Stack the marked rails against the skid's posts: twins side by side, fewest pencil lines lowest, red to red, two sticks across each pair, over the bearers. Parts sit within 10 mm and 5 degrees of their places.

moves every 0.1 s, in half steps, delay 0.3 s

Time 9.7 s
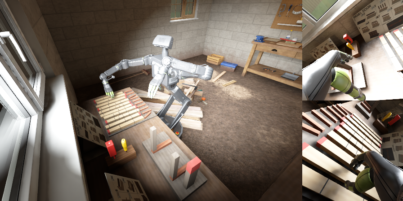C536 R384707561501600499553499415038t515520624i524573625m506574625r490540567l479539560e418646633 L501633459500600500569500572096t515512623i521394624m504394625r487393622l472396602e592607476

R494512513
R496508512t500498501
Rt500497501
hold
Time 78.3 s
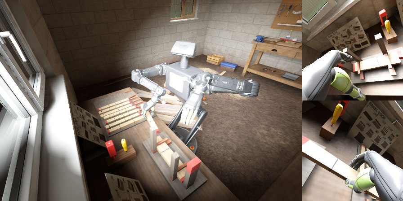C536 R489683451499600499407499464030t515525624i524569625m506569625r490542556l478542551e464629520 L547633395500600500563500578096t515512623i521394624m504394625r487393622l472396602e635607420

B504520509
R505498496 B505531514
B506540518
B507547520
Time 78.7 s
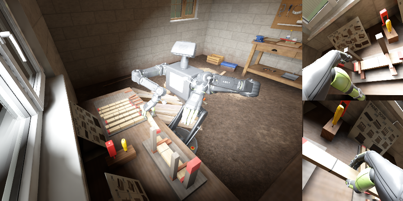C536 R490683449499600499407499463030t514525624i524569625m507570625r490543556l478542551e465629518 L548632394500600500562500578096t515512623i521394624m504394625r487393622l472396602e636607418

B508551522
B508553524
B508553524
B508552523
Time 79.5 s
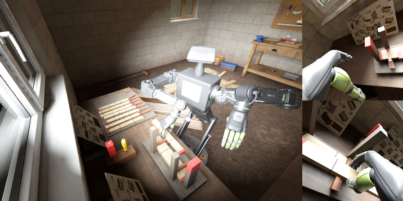C536 R524683400499600499413499451030t514525624i524569625m507570625r490543556l478542551e490629466 L590633353500600500551500586096t515512623i521394624m504394625r487393622l472396602e674607390

B502513506
hold
hold
hold
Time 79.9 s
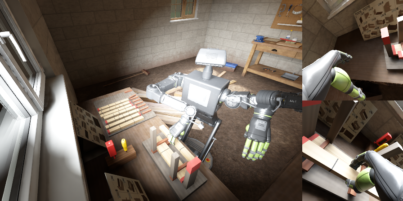C536 R534683389499600499415499448030t515525624i523569625m507570625r490543556l478542551e496629455 L601633344499600500548500588096t515512623i521394624m504394625r487393622l472396602e682606385

hold
hold
hold
hold
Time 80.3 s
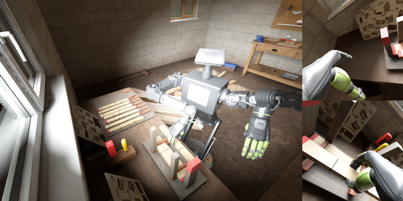C536 R533683390500600499414499448030t515525624i522570625m507570625r490543556l478542551e497629454 L600632345500600500548500587096t515512623i521394624m504394625r487393622l472396602e683606384

hold
hold
hold
R484500487
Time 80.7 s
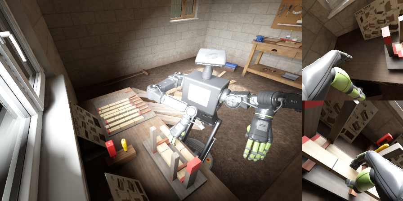C536 R534683389499600499415499448030t515525624i522570625m507570625r490543556l478542551e498629453 L601633344500600500548500588096t515512623i521394624m504394625r487393622l472396602e683607384

R468502472
R454504464
R448504460
R448508460499498498500
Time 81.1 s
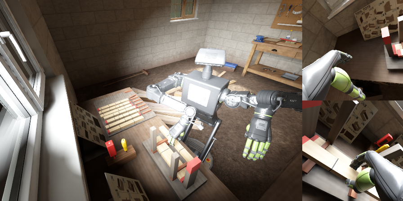C536 R530683386499600499415499448030t515525624i522570625m507570625r490543556l478542551e497629453 L601633344500600500548500588096t515512623i521394624m504394625r487393622l472396602e683607384

R457510465
R470514477e503506497
R485516489
R495516498
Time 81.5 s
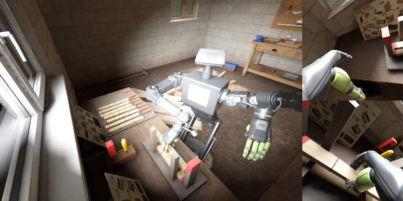C536 R521685377500600500415500447030t515525624i522570625m507570625r490543556l478542551e497631454 L601633344500600500548500588096t515512623i521394624m504394625r487393622l472396602e683607384

R501516502
R501508502
hold
hold
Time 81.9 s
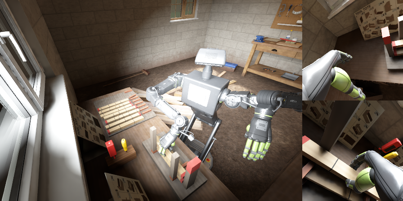C536 R518690375500600500415500447030t515525624i522570625m507569625r490543556l478542551e497633453 L601633344500600500548500588096t515512623i521394624m504394625r487393622l472396602e684607384

hold
Rt502521494i500489497m499490497
Rt501500500i500500501m500499500
Rt500498500i500502500m500502500
Rt500496500i499504500m501504500
Rt500493500i500508500m500507500r500499502l500499501
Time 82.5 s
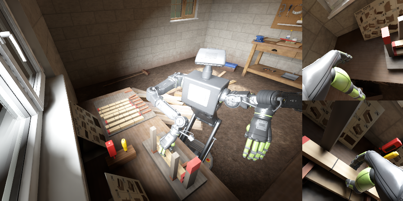C536 R518690374500600499415500447030t515524624i523570625m506570625r490543556l478542551e497634453 L601633344500600500548500588096t515512623i521394624m504394625r487393622l472396602e683607384

Rt500493500m500507500r500500504l501498505
R500496504t500497500i501502500m499503500r500499504l500499504
R500492504r500498506l501498504
R500476504m500498500r500498505l500499504
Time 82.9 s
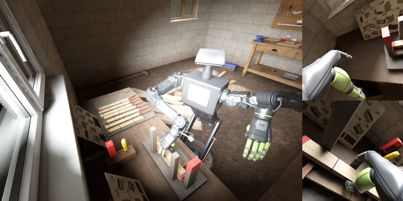C536 R518690374500600499415500447042t515518624i522576626m507575625r490543557l478541551e497634453 L601633344500600500548500588096t515512623i521394624m504394625r487393622l472396602e683607384

R502458506t500501500r499500503l501499504
R513456518r500500502
R529466536r500500502
R542476561500502500500l500500501e493482509
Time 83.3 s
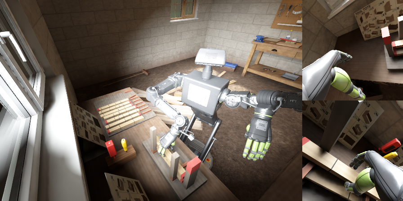C536 R518687375500600499415500447045t515517624i523576625m506576625r490541563l479539557e497633453 L601633344500600500548500588096t515512623i521394624m504394625r487393622l472396602e683607384

R546480581500504500500r500499501e487482516
R521482601500512500500e473482532
R488482609500518500500e465458550
R458486610502524499500e463434565
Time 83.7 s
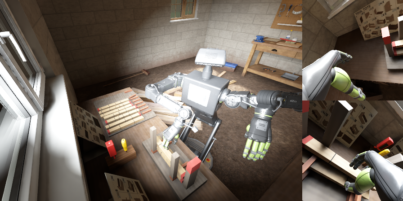C536 R526680387500600499414499448044t515517624i523576625m507576625r490541566l479539559e494628456 L601633344500600500548500588096t515512623i521394624m504394625r487393622l472396602e683607384

R437492605502530499500e464438574
R420502595502536499500e462460579
R407512582502540499500e460488580
R400520570501542497500e464510574
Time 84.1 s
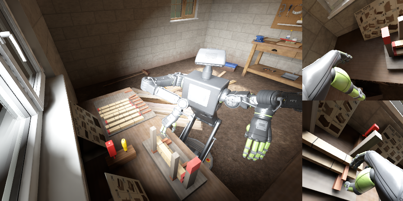C536 R521678406500600498408499461044t515517624i523576625m507576625r490540566l479539559e488620466 L601633344500600500548500588096t515512623i521394624m504394625r487393622l472396602e683607384

R397526561502542499500e468520568
R393530556500544500500e473524564
R394532553500546500500e479522557
R395530555500546500500
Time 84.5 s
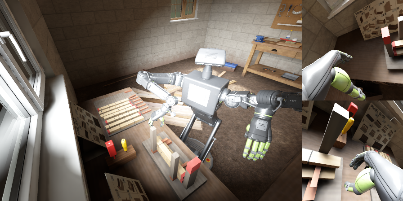C536 R501681423501600499401501489044t515517624i523576625m507576625r490540566l479539559e480616483 L601633344500600500548500588096t515512623i521394624m504394625r487393622l472396602e683607384

R395526557501546502500
R398522563501548502500
R399520566500548500500
R400516570498548501500e494514547
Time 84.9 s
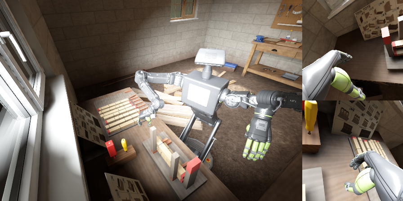C536 R477688434501600498403501523044t515517624i523576625m507576625r490540566l479539559e475621496 L601633344500600500548500588096t515512623i521394624m504394625r487393622l472396602e684607384

R404514573498548501500e497510537
R409512571501548502500e498512529
R417514568501548502500e498514524
R433518555500542500500e499510509
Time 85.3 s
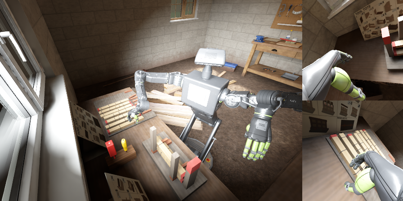C536 R455692448500600498418502557044t515517624i523576625m507576625r490540566l479539559e473626507 L601633344500600500548500588096t515512623i521394624m504394625r487393622l472396602e684607384

R455522539500532500500e499514503
R476522520501522502500e499514492
R493520509501514502500
hold
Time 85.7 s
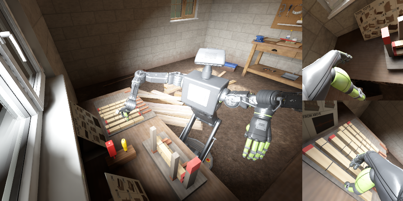C536 R438697461500600498441502581044t515517624i523576625m507576625r490540566l479539559e472628513 L601633345500600500548500588096t515512623i521394624m504394625r487393622l472396602e684607384

R501500502
hold
hold
hold
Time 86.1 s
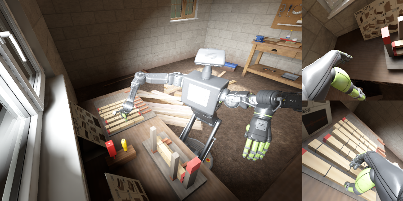C536 R436700462500600498448501586044t515517624i523576625m507576625r490540566l479539559e472631511 L601633344500600500548500588096t515512623i521394624m504394625r487393622l472396602e684607384

hold
R502498499
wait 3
R504516500
R507534497
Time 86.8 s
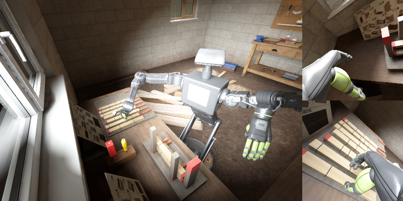C536 R436700462500600498448501585044t515517624i523576625m507576625r490540566l479539559e472631511 L601633344500600500548500588096t515512623i521394624m504394625r487393622l472396602e684607384

R506542498
R504536499
R506530498
R506524493500500500500
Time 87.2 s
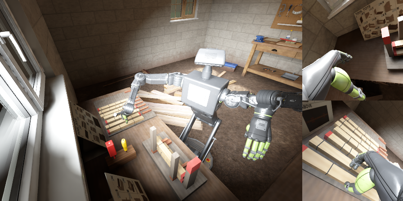C536 R437705462500600498448501585044t515517624i523576625m507576625r490540566l479539559e472633510 L601633345500600500548500588096t515512623i521394624m504394625r487393622l472396602e684607384

R507518491
R508514488
hold
hold
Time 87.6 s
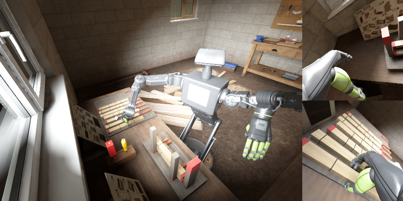C536 R438712460500600499448501585044t515517624i523576625m507576625r490540566l479539559e472636508 L601633345500600500548500588096t515512623i521394624m504394625r487393622l472396602e684607384

R501498502
hold
R501498502t500506500i500494500m500494500
Rt500512500i500488500m500487500
R501500502i500488500m500494500
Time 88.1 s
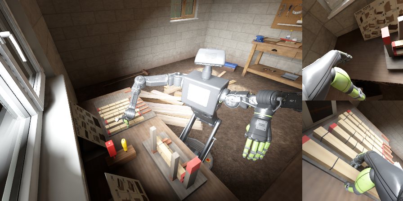C536 R439713459500600499448501585044t515517624i523576625m507576626r490540566l479539559e472637506 L601633344500600500548500588096t515512623i521394624m504394625r487393622l472396602e684607384

Rt500501500i500499500m500499499
Rt502517495i499494497m499494496r500501498l500500499
Rt503532488i498487495m499485493r500500497l501500497
Rt505539483i498481493m499481492
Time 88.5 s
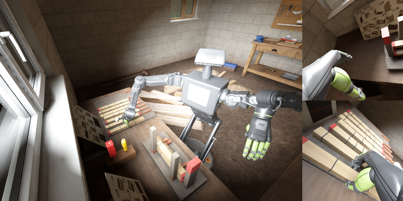C536 R439713459500600499448501585032t515522625i524569626m507570626r490540566l479539559e472637506 L601633345500600500548500588096t515512623i521394624m504394625r487393622l472396602e684607384

Rt504537484r500500497
R501492502t504538484i498479494m499479492r500500497l501501497
R501466502
R501436502r500500497e500470511
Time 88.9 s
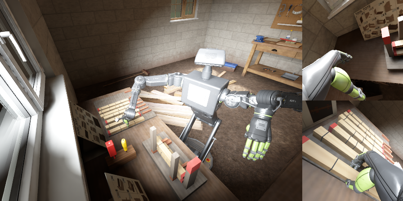C536 R439714459500600499448501585030t515525624i523570625m506570625r490540563l479539557e472637506 L601633344500600500548500588096t515512623i521394624m504394625r487393622l472396602e684607384

R504420500500496500500i498479493r500500497l500500498e501460513
R510422498500486500500e502462521
R520428497500472500500e502466529
R528434496500458500500r499501498l500501499e503470537
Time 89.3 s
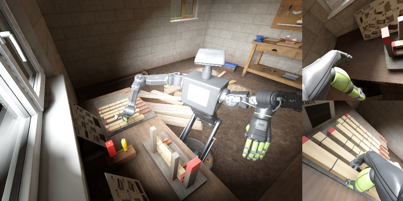C536 R439705459500600499448501585030t515525624i523570625m506570625r490540560l479540554e472634507 L600633344500600500548500588096t515512623i521394624m504394625r487393622l472396602e684607384

R535436495502450499500e506470543
R534436494499446498500e507470542
R536436493499444498500t505539483r500501499l500501499
R536436495500444500500
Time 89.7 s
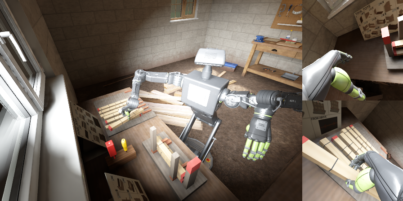C536 R443690458500600499429501570030t515525624i524569625m506570625r490540557l479540552e472627514 L601633344500600500548500588096t515512623i521394624m504394625r487393622l472396602e684607384

R536436495500444500500
R536438493500444500500m499480492r500502499
R539438490500444500500
R544440487499446498500
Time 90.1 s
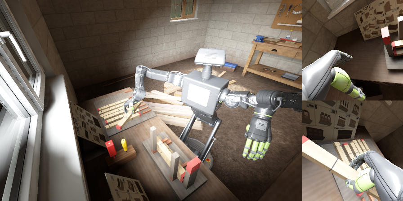C536 R451677456500600499406500535030t515525624i524569625m506570625r490541556l478542551e474621523 L601633345500600500548500588096t515512623i521394624m504394625r487393622l472396602e684607384

R551442483499446498500e511484524
R557446476500444500500e509482514
R574452463500444500500e505480496
R587464452500450500500e500474478
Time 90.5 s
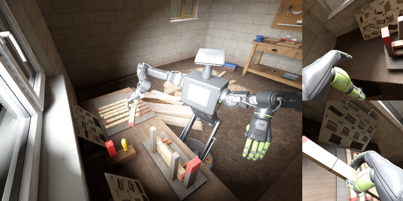C536 R462663453501600499401500488030t515525624i524569625m506570625r490543556l478542551e477618533 L601633345500600500548500588096t515512623i521394624m504394625r487393622l472396602e683607384

R597484440500462500500
R600506430499476498500
R597526424499488498500
R593534424e504470381
